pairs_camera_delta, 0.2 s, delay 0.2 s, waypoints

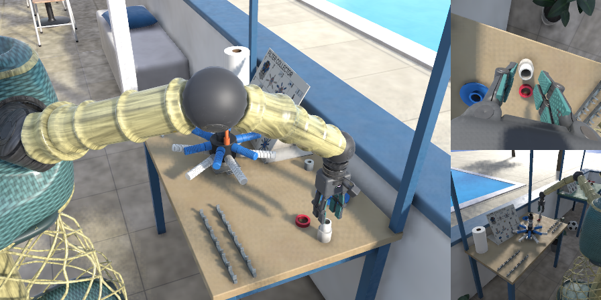R 299 181 1250, 2 82 57, -93 22 -29, 44. Base. Camera 1775, -2 -82 -57

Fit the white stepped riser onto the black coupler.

position x=+1 y=+35 z=+24 rotation rx=+0.1 ry=-0.5 rz=-0.1 | base forward=+0 left=+0 turn_left=+0.0
